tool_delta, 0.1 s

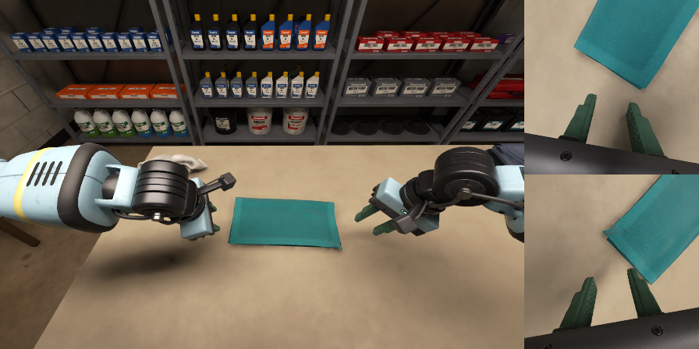R 251 424 252, -27 95 17, -79 -32 52, 39. L -119 428 267, 14 93 34, 27 29 -92, 39. Base. Head 0 46. Camera 1337, 0 72 70, 100 0 0

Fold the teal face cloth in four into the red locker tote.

R499501500501500503500 L500499500499499499500 B500500500
